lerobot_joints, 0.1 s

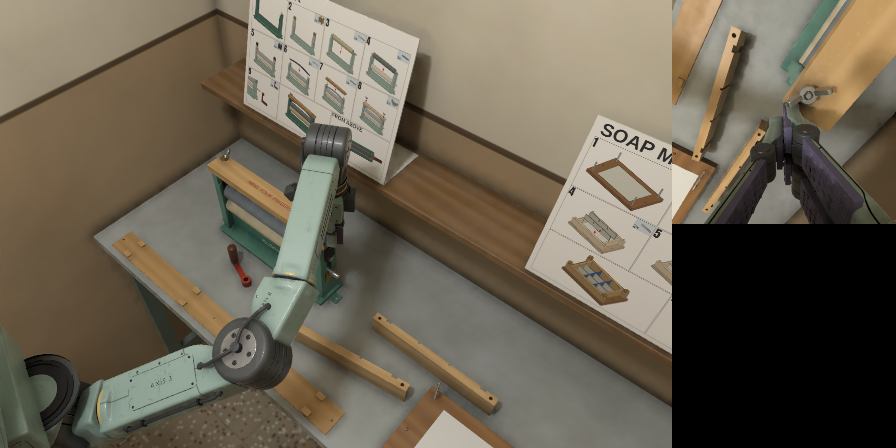R joints 31 111 -75 69 -74 111 -96, 794 65 1041, 0 0 -100, 65 76 0, 0. Torso joints 593. Base. Camera 423 -563 1911, 34 57 -75, 84 -54 -2
{"j1.pos": 30.7, "j2.pos": 111.4, "j3.pos": -75.4, "j4.pos": 68.7, "j5.pos": -74.4, "j6.pos": 110.6, "j7.pos": -96.1, "grip.pos": 0, "t1.pos": 592.8, "forward.pos": 0.0, "left.pos": 0.0, "turn_left.pos": 0.0}

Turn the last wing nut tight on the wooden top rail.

{"j1.pos": 32.8, "j2.pos": 111.6, "j3.pos": -73.6, "j4.pos": 75.4, "j5.pos": -72.1, "j6.pos": 110.4, "j7.pos": -90.7, "grip.pos": 0, "t1.pos": 592.8, "forward.pos": 0.1, "left.pos": 0.1, "turn_left.pos": 0.0}
